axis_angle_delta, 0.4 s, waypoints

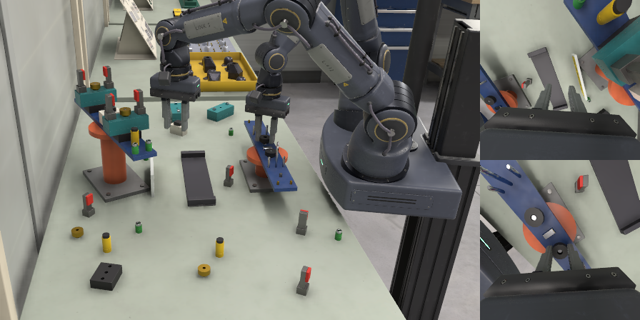R 334 -2 952, 0 0 -100, 97 -26 0, 29. L 552 141 1032, 0 0 -100, 99 -15 0, 33. Base. Camera 305 1297 1536, 7 -89 -45, -99 -10 4

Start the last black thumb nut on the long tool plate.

right position: 0.0 -0.1 -0.2; rotation: -0.01 0.01 -1.00 48.4; gripper: 0.0
left position: 0.0 0.0 0.0; rotation: 0.95 -0.32 0.03 0.1
base: 0.0 0.0 0.0
